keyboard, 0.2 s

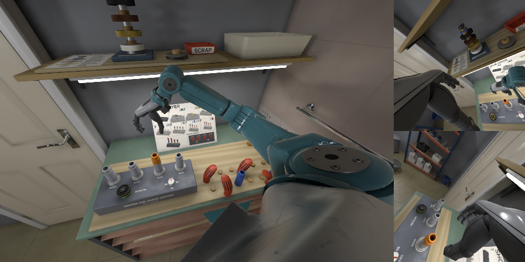R -180 328 397, 0 100 0, -99 0 14, 65, tips 15 7 124, 21 87 125, 4 87 125. L -192 -53 247, 0 100 0, 67 0 -74, 96, tips 15 12 123, 21 -106 124, 4 -106 125. Base. Camera 678, 0 64 77, 100 0 0

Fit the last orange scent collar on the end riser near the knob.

B -7 -31 3.0
